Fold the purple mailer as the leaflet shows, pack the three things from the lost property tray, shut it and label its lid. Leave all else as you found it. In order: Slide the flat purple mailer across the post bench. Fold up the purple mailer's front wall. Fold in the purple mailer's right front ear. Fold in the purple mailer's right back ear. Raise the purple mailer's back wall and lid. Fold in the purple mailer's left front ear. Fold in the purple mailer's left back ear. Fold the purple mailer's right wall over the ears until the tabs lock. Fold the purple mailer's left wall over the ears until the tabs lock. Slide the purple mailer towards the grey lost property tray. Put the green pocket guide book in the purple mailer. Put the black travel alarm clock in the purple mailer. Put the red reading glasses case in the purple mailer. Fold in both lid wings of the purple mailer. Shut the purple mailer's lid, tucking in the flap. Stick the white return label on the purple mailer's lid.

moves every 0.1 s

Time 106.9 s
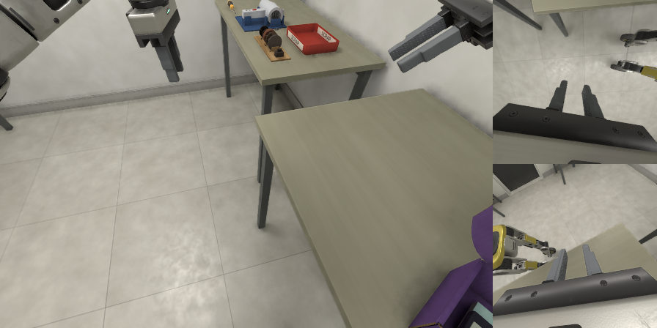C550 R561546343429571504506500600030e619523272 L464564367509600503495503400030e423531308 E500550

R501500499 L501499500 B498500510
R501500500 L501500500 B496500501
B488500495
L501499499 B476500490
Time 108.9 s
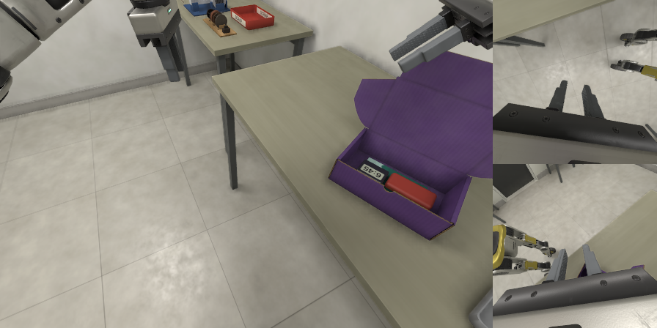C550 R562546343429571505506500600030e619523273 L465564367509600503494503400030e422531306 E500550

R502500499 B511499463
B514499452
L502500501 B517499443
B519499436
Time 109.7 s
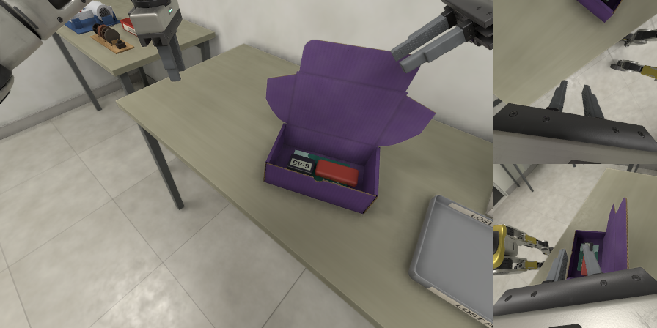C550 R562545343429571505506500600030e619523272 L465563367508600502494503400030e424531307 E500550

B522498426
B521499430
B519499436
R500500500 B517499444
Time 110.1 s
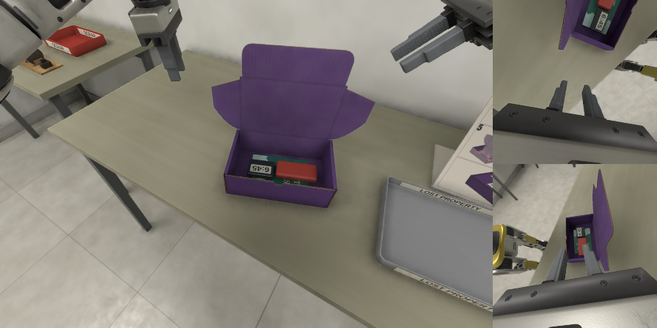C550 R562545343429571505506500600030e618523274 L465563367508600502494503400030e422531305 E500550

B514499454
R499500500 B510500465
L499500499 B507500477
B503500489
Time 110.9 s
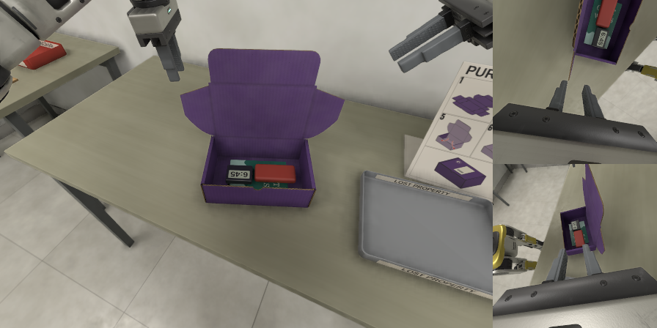C550 R562545343429571505506500600030e619523273 L465563367508600503494503400030e423531307 E500550

hold
hold
hold
R501516511 L505513507498499499500
R502531522 L509524513497497498500
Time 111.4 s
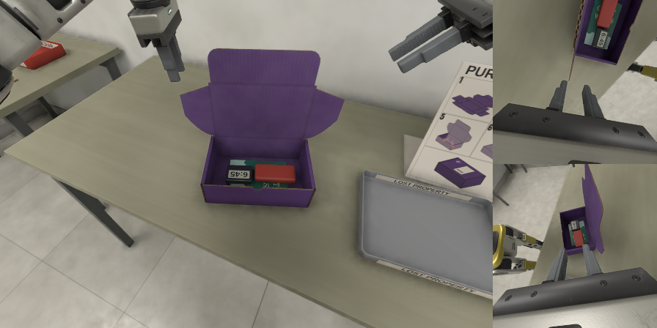C549 R562548345429571505506500600030e619524274 L465565368509600502495502400030e425532308 E500550

R502539527 L507520510
R501537527 L502507504
R501536525 L499500500500500500500
R501537525e483511520
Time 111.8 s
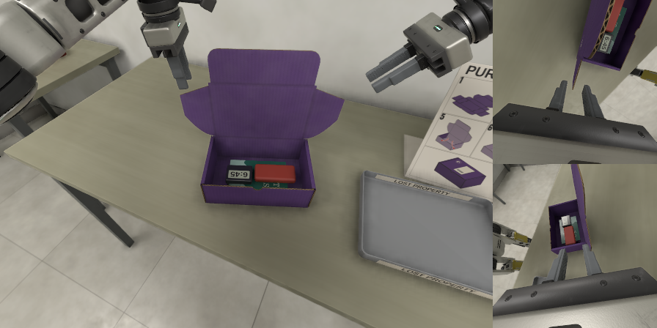C550 R563564356429570504506500600030e612530283 L467570370510599500497500400030e428533309 E500550

R498538524e481510520
R494534520
R495522511
hold
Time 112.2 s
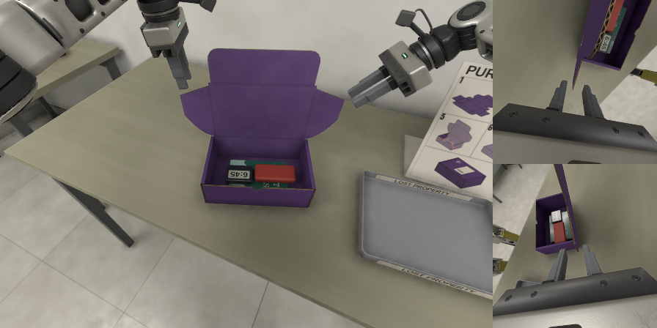C550 R561578364429570504506500600030e605535290 L467570370510599500497500400030e428533309 E500550

hold
hold
hold
hold
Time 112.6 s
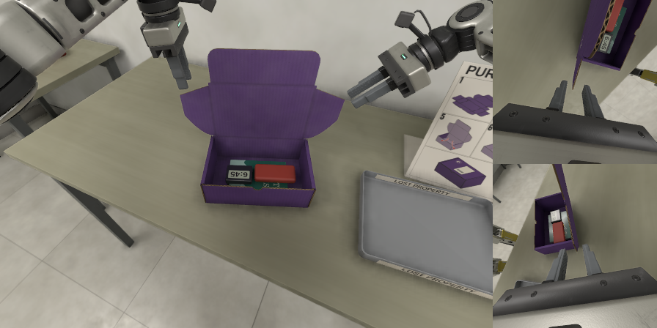C550 R561578364429571505506500600030e605535290 L467570370510599500497500400030e428533309 E500550

R495505500 L501508500
R488512501 L503517500
R480520501 L503527500
R477523501 L503532500
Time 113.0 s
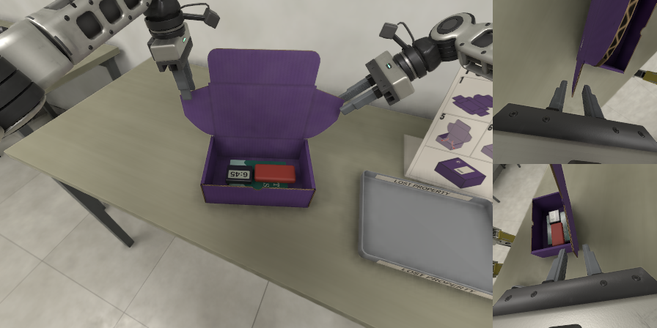C550 R555584365429571504506500600030e604537291 L468579370510599500497500400030e428537308 E500550

R485515501 L502522500
R494505500
L501500500
R501500500500500500470 L500500500500500499470
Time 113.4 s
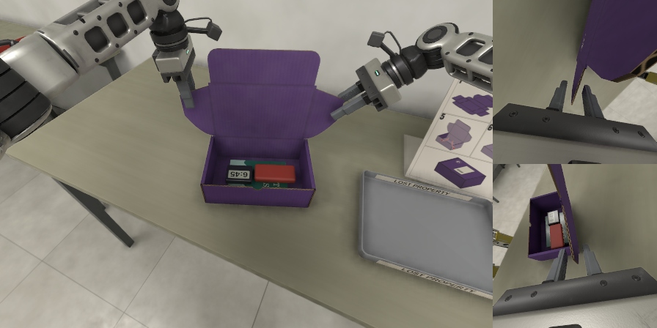C550 R552587365429571505506500600030e603539292 L469583370510599500497500400030e428540308 E500550

L500500500
R500500500
hold
hold
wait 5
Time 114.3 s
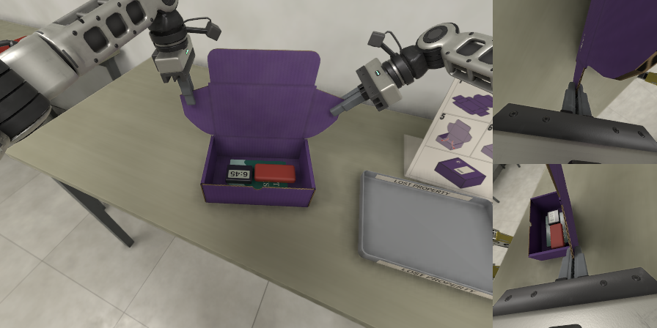C550 R553587365429571504506500600002e603539292 L469583370511599500497500400002e428540308 E500550

R499500497500507499500 L501499498500494500500
R499500494500514499500 L501499496500488500500
R499500492500516500500 L501499494500486500500
R498501493500516500500 L501499493500486500500
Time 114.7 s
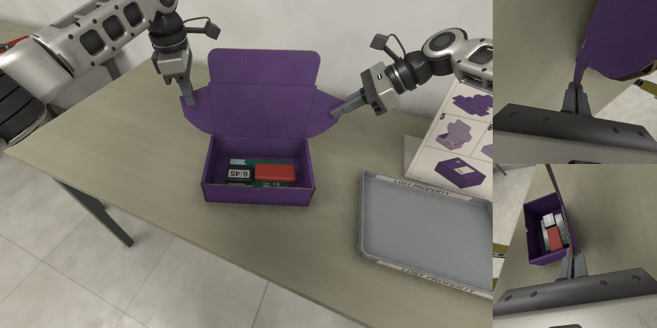C550 R552587363431571516523500597002e610538285 L469583369511599501510500401002e426541307 E500550

R498501493500517500500e517491482 L502500493500484500500
R497500492500518499500 L502500493500482500500
R497501493500518499500 L503500493499481500500
R496501493499518500500 L503499493499481500500
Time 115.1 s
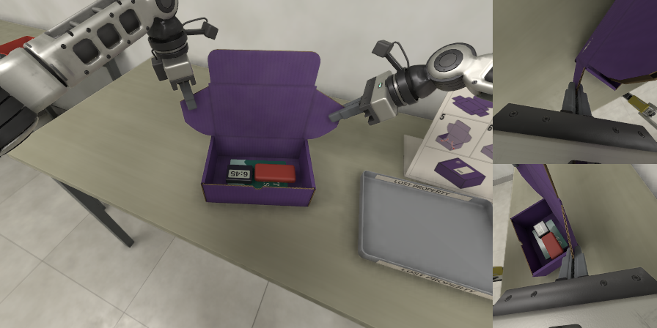C550 R551587360437571532545499589002e616535277 L469583366510599504532501405002e422543306 E500550

R496501493499518500500 L504499493499482500500e495500498
R495501493499518499500 L504500493499482500500
R495501494499518499500 L505499493499481500500
R494501494499518500500 L505499493500481500500
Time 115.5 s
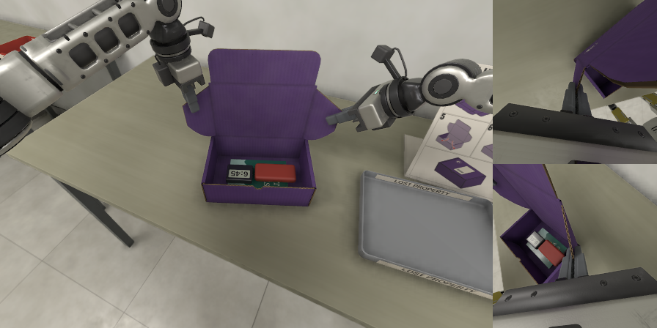C550 R549587357450571550570500571002e619530274 L471583363509599507560500420002e421544305 E500550

R494502493501518500500 L505500493501482500500
R493502492502518500500 L505501492502482500500
R492503493503518500500 L506501491503481500500
R492503493503518500500 L506501491504481499500
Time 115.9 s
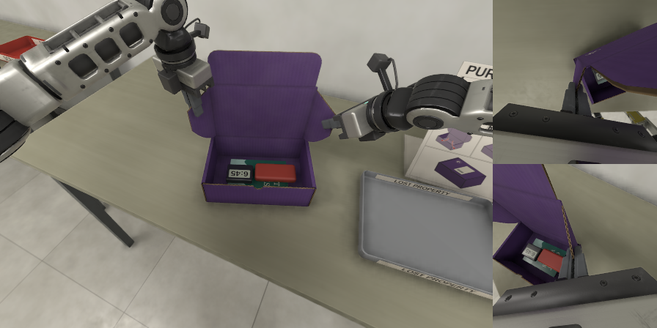C550 R546587354465568564587498549002e619531274 L473583359507599513580502440002e419546304 E500550

R492504494504518500500e492512511 L506502492504482499500
R492504495504518501500e490511514 L507502493504482498500
R493504495504517501500 L507502493505483498500
R493505495505516501500 L507502493505484498500
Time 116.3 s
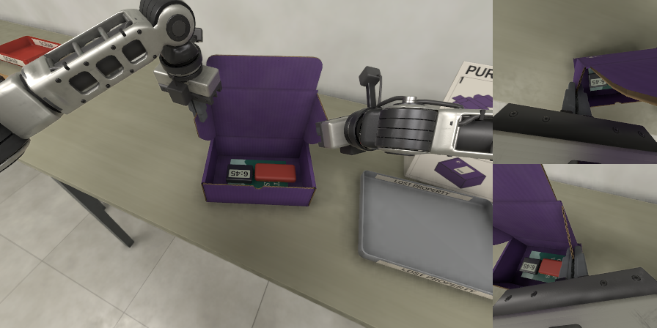C550 R543588351481563575596497527002e615536279 L476584356505598520592504461002e417549303 E500550

R493505495506516502500 L507503492506484497500
R493506496506516502500 L507504492506484497500
R493506496507515502500 L506504492507486496500
R494507495508514502500 L506505492509487496500e495507495
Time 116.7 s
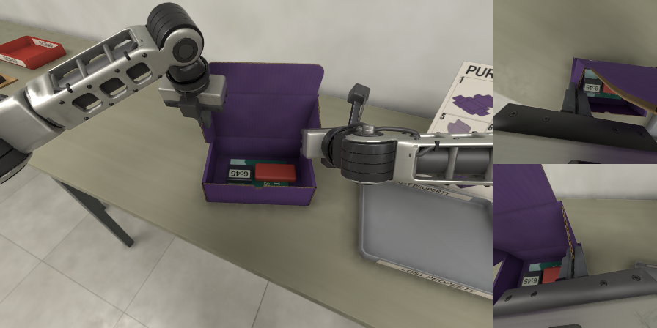C550 R540589349499555583600498503002e608544286 L478585353503595530599502484002e416553301 E500550

R495509493510512502500 L505507491511489496500
R496510492512509502500 L504509490513491496500
R498512492514506501500e486520504 L503511489514494497500
R499513492515503500500 L501512489515497498500
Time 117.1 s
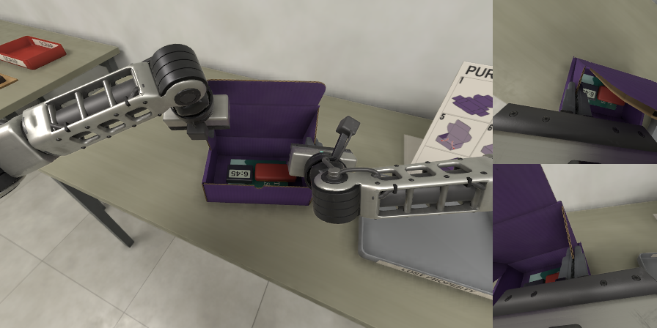C550 R538593345511536592599504487002e601554289 L480590348502587549600497501002e413558297 E500550

R500513492515501499500 L500513490515500499500
R501514492515499497500 L499514491515502500500
R502514493515497495500 L497514491515505502500
R503513494514495494500 L497514492514506503500
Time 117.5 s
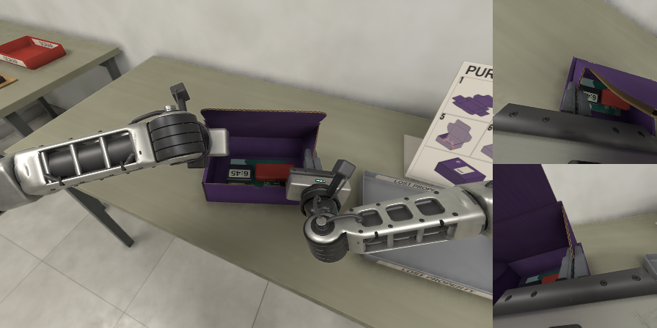C550 R538599342510513599599503490002e598562287 L479595344504572569600498497002e407564291 E500550

R502508497508496496500 L498508495508504502500
hold
hold
L500501500500500500514
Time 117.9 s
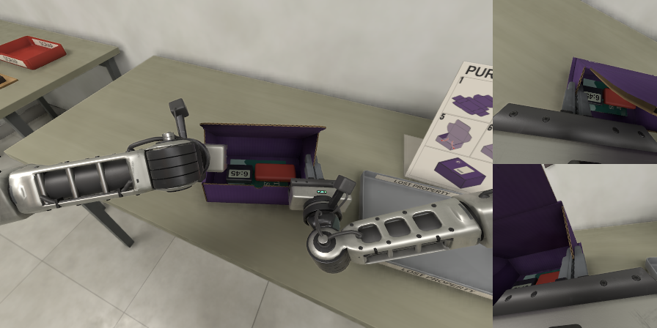C550 R538601341506505600600501494002e598563286 L479597343505567574600500494002e405566289 E500550

hold
hold
hold
L500498498
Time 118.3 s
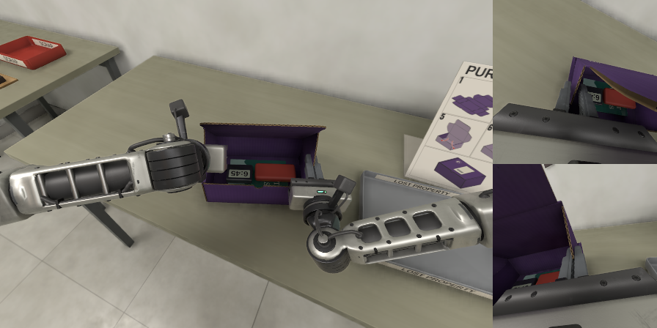C550 R538601341506505600600501494002e598563286 L479597343505567574600500494016e405566289 E500550

L500486486
L500474475499501500504e498491504
L500470472498505503500e496486506
L503473475496511506508e498484507
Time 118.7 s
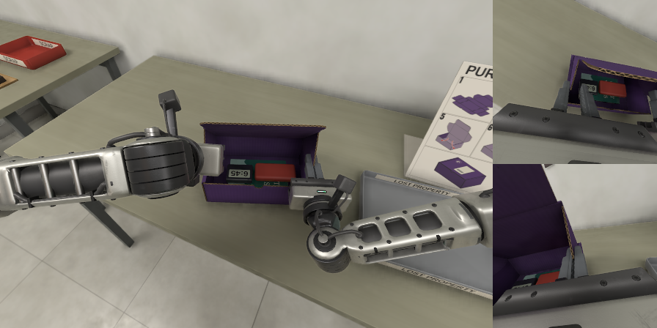C550 R538601341506505600600501494002e598563286 L479587333507568573599503488028e404563290 E500550

L515476479494514508500e508485515
L526479482494516508507
L531480484494516508500
L529481485494516509507
